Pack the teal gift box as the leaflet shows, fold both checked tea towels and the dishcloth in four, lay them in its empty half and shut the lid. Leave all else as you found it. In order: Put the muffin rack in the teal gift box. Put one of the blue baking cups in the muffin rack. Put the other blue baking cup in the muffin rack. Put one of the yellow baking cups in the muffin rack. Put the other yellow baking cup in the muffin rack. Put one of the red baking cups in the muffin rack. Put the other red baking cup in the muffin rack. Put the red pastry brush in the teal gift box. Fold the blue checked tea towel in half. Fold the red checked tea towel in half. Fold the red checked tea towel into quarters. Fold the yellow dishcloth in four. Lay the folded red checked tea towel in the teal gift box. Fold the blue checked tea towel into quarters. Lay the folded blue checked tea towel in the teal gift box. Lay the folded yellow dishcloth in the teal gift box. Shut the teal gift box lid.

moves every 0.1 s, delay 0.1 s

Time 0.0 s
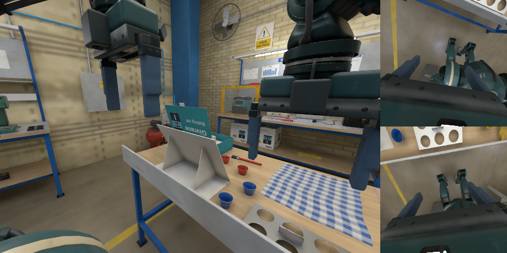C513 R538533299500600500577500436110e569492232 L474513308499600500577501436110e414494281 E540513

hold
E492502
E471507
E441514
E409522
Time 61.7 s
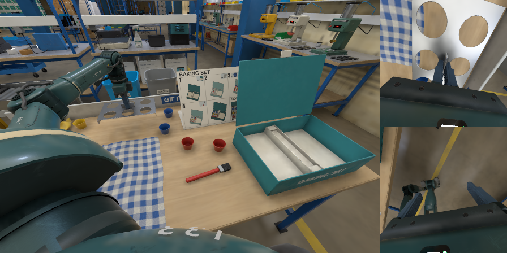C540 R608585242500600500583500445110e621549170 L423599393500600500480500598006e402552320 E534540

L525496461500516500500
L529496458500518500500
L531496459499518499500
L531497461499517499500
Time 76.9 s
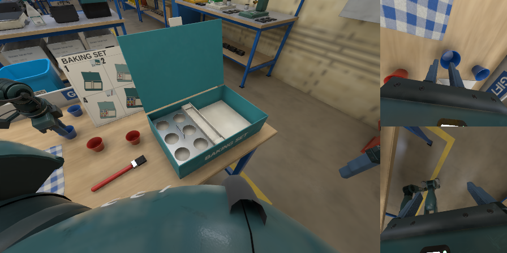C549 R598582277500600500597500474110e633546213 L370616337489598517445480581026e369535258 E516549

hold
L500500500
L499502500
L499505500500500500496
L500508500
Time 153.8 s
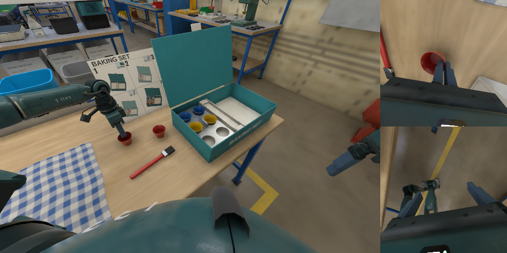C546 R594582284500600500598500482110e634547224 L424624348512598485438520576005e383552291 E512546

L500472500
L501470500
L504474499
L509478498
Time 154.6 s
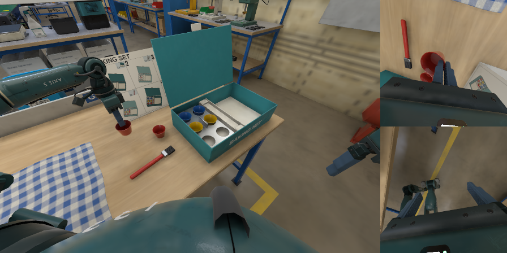C546 R594582284500600500598500481110e634547224 L431604347512598485438519576005e383548292 E512546

L537485492e511493513
L540486491
L542488491
L543488491
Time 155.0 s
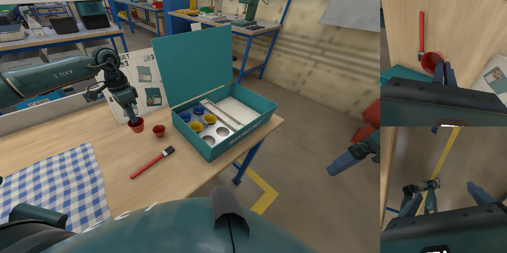C546 R594582284500600500598500482110e634547224 L446597344512598485438519576005e388545298 E512546

L543490491
L543492492
L542495493
L540496493
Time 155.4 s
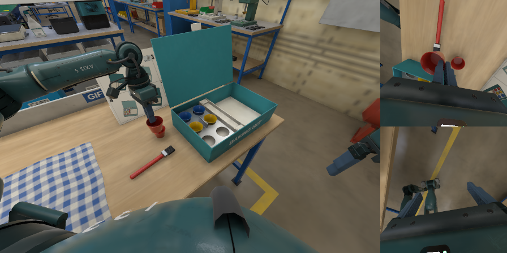C546 R594582284500600500598500481110e634547224 L465593340512598485438519576005e397545306 E512546

L538498494
L538499495499500500500
L538500496
L539500496
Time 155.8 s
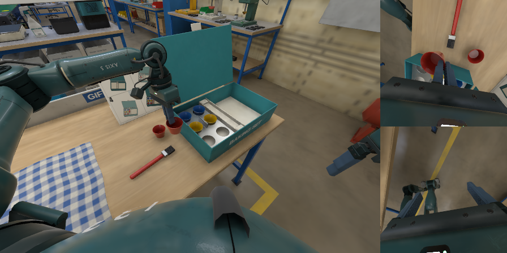C546 R594582284500600500598500482110e634547224 L483592338512598484438520576005e409545313 E512546

L539501496e532496512
L538501498
L533501501
L528503503
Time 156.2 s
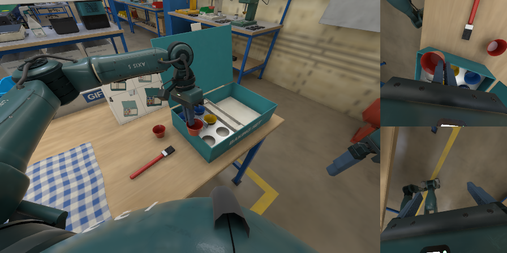C546 R594582284500600500598500482110e634547224 L500592337512598484438520576005e423544319 E512546

L523513505
L518523506
L512524505
L507519504
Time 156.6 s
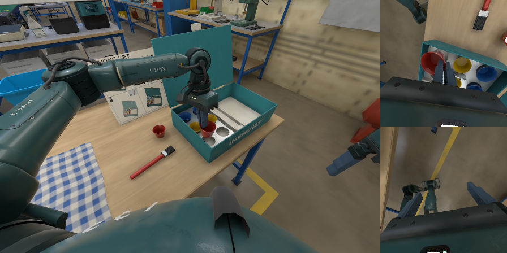C546 R594582284500600500598500482110e634547224 L511599339512598484438520576005e434548321 E512546

L503511502
hold
hold
hold
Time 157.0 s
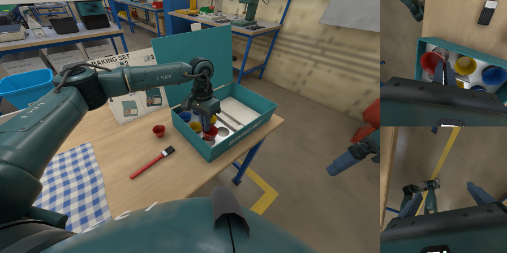C546 R594582284500600500598500482110e634547224 L512603340512598484438520576005e435549321 E512546

L500503500
L500507500
L500512500
L500514501
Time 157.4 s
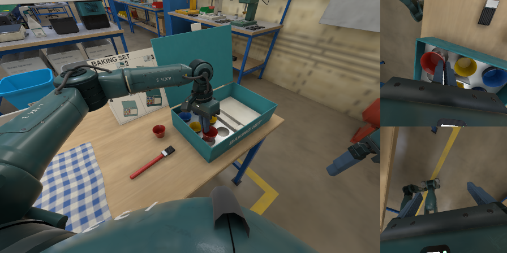C546 R594582284500600500598500482110e634547224 L512606340512598484438520576005e435550321 E512546

L500515500
L500514500
L500512500
L500508500
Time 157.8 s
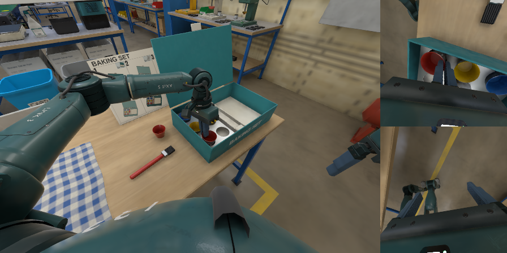C546 R594582284500600500598500481110e634547224 L512612340512598484438520576005e435553320 E512546

hold
hold
hold
L500501500
L500502500
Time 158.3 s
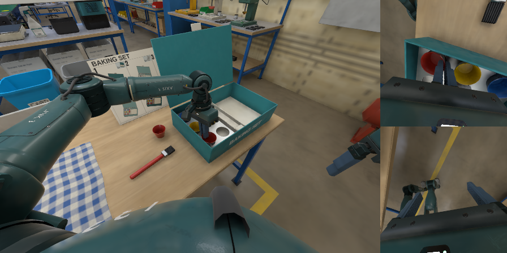C546 R594582284500600500598500482110e634547224 L512613340512598484438520576005e435554320 E512546

L500503500
L500503500
L500500500
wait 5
L500500500500500500510
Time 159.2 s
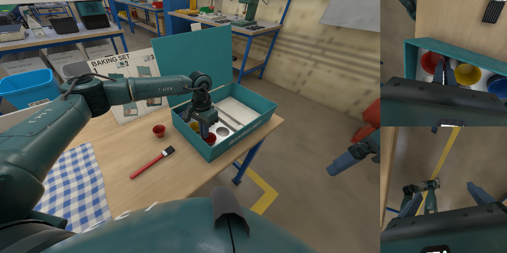C546 R594582284500600500598500482110e634547224 L512614340512598484438520576005e435554320 E512546

L500500500500500500508
hold
hold
hold
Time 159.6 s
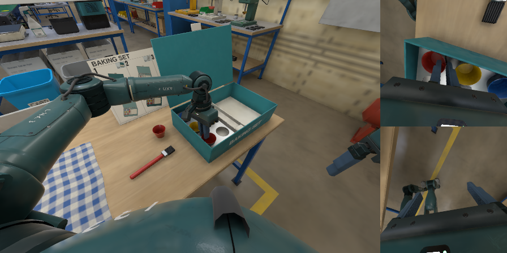C546 R594582284500600500598500482110e634547224 L512613340512598484438520576013e435554320 E512546

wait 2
L500487500
L500473500
L500462500
L499462500500501500500
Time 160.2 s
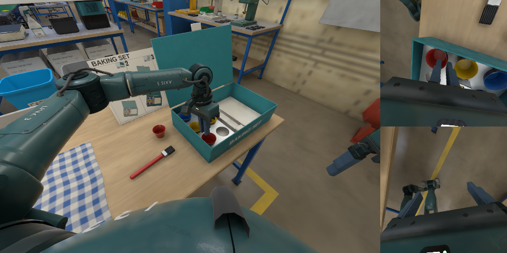C546 R594582284500600500598500482110e634547224 L512604340512598484438520576013e435549321 E512546

L498475500502506499500
L497490500503512499503
L494498500504515500500
L491499499505516499500
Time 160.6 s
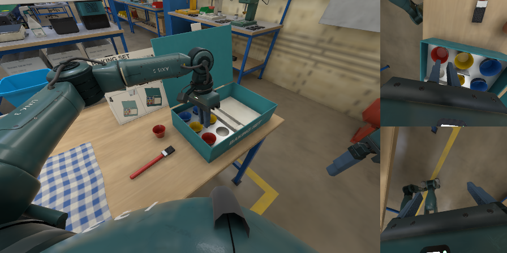C546 R594582284500600500598500482110e634547224 L511597340511598486448518583016e434546321 E512546

L488499498505517499500
L485498498505517499500
L483499498505516499500
L481499499504516499503
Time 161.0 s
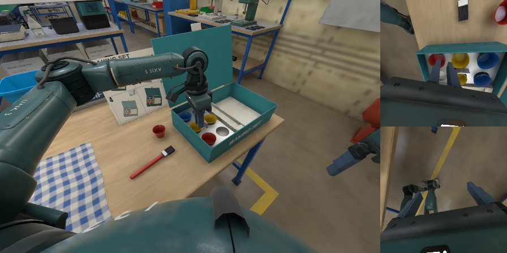C546 R594582284500600500598500482110e634547224 L505596339509599491471511595016e429545320 E512546

L480499499504516500500
L479500498505516500500
L478500498505516499500
L477500499504516499503
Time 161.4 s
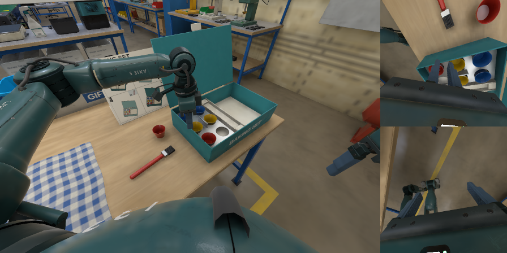C546 R594582284500600500598500482110e634547224 L495596338509600497498504600019e418545317 E512546

L477500501504516499500
L477500501505516500500
L478500501505516500500
L479500502505516499500
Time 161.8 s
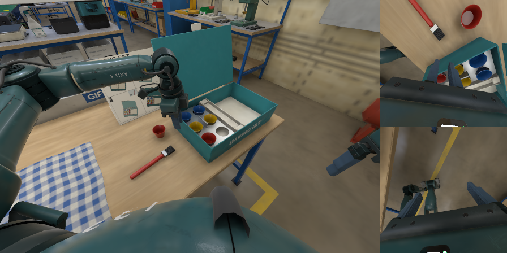C546 R594582284500600500598500482110e634547224 L485596338509600501523497597022e409545313 E512546

L479500504504516499500
L478501506504516500503
L476505509505516500500
L474508511505516499500
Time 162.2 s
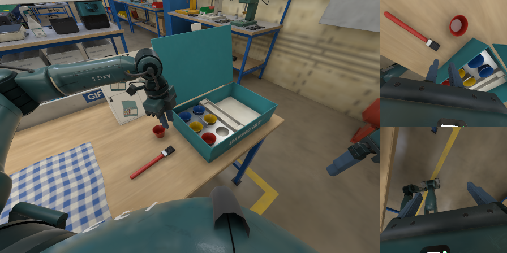C546 R594582284500600500598500481110e634547224 L476596340511599505543491590025e402545309 E512546

L473511512505516499500e478501484
L473513514506516500500
L475516515505516500500
L478519515505515500500
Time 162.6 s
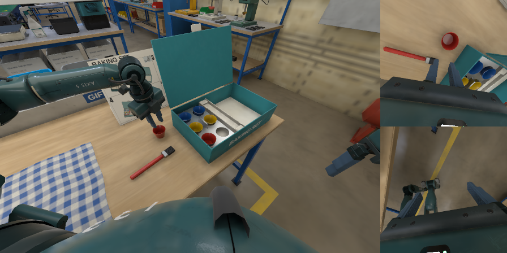C546 R594583284500600500598500482110e634547224 L465602346513599510564484576025e393547303 E512546

L483522514505513500500
L488526511503510500500
L493526508502505500500
L497522504
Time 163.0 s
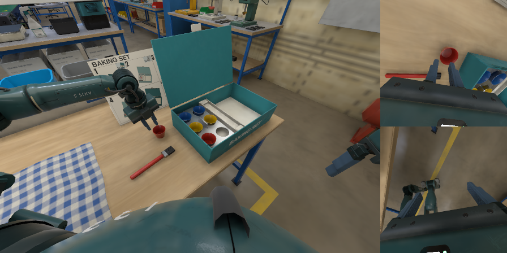C546 R594583284500600500598500482110e634547223 L458612351515598512576481562025e390550299 E512546

L499513502
hold
hold
hold
L500503500
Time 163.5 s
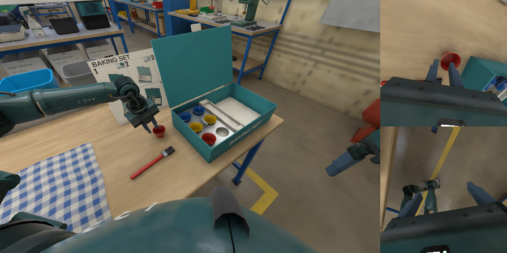C546 R594583284500600500598500481110e634547223 L457617352515598513576480562025e390553299 E512546

L500506500500500500497
L500509500
L500511500500501500497
L500512500
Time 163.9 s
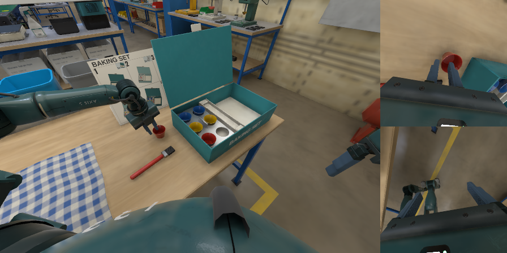C546 R594583284500600500598500482110e634547223 L457620352515598513576480562019e390553299 E512546

L500511500
L501508500
L501506500
hold
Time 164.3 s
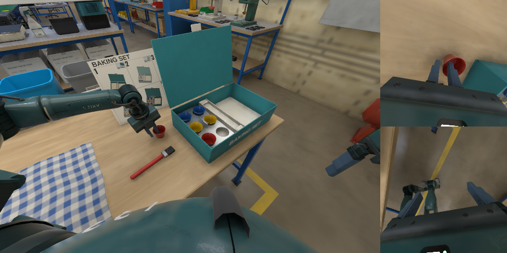C546 R594583284500600500598500482110e634547223 L458624352515598512577480561019e391555299 E512546

L499501500
hold
hold
L500500500500500500494
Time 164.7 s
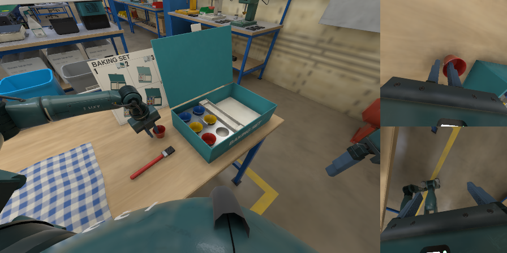C546 R594583284500600500598500482110e634547223 L457625352515598513577480561019e391555299 E512546

hold
hold
L500500500500500500496
hold
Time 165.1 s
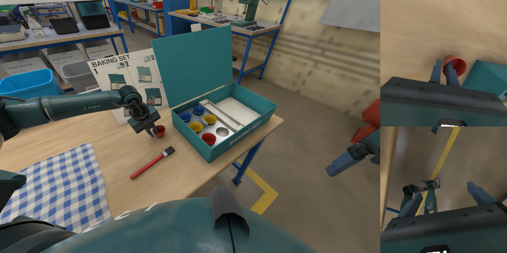C546 R594583284500600500598500482110e634547223 L457625352515598513577480561009e391555299 E512546

L500500500500500500497
hold
hold
hold
L500500500500500500497
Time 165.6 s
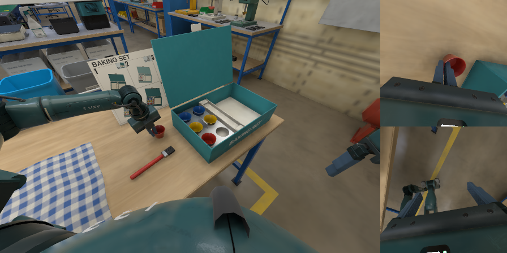C546 R594583284500600500598500482110e634547223 L457625352515598513577480561004e391555299 E512546

hold
hold
L500491500500500500504
L500481500
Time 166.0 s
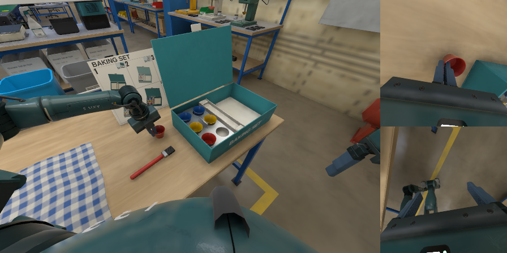C546 R594583284500600500598500482110e634547223 L457624351515598512577480561004e391555299 E512546

L500472500
L501468499
L502468498
L504469497499500500500e500487502
